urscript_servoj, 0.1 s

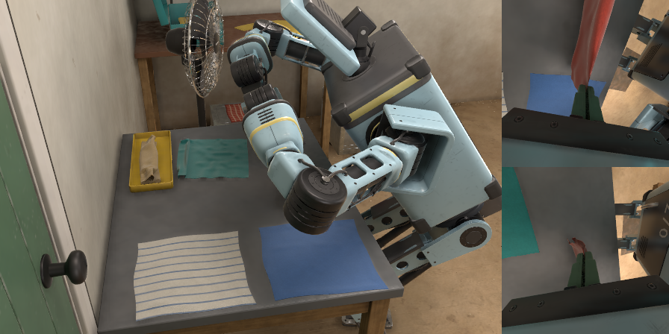R joints 144 11 -92 99 -51 95 -14, 372 0 904, -37 -8 -92, -90 -20 38, 2. L joints 135 54 -79 128 128 -101 2, 330 206 904, -36 -7 -93, -91 -19 37, 2. Torso joints 254. Base. Camera 382 1228 1554, 4 -85 -53, -100 -4 -2
servoj([2.5152, 0.1990, -1.5977, 1.7250, -0.8833, 1.6634, -0.2493]) # right
rq_move(249) # right
servoj([2.3632, 0.9474, -1.3751, 2.2354, 2.2325, -1.7671, 0.0387]) # left
rq_move(250) # left
set_torso([0.254])
set_base([0.000, 0.000, 0.0000])

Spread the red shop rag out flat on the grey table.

servoj([2.5091, 0.1955, -1.6002, 1.7213, -0.8850, 1.6617, -0.2511]) # right
rq_move(247) # right
servoj([2.3540, 0.9489, -1.3790, 2.2331, 2.2294, -1.7666, 0.0336]) # left
rq_move(247) # left
set_base([0.000, 0.000, 0.0001])
